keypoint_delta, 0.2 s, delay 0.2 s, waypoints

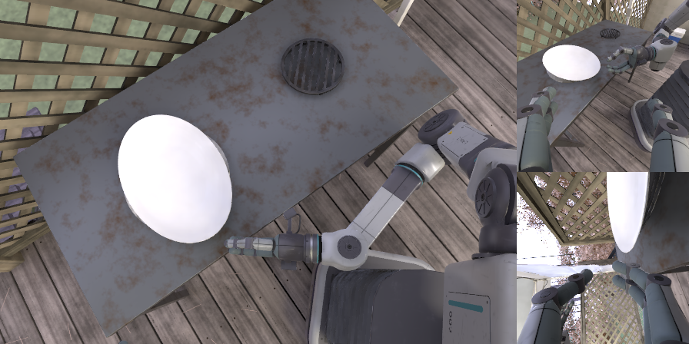R -69 731 43, -99 11 5, 10 99 -2, 27, tips 0 -23 146, 12 21 147, -12 21 147. L -172 610 -165, 26 58 77, 94 4 -34, 126, tips 0 75 145, 12 -74 147, -12 -74 147. Camera 855, -2 96 27, 100 3 0

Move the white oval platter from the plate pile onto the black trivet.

R485505451515514574521522566t500500500i500500500m500500500 L500500500500500500500500500
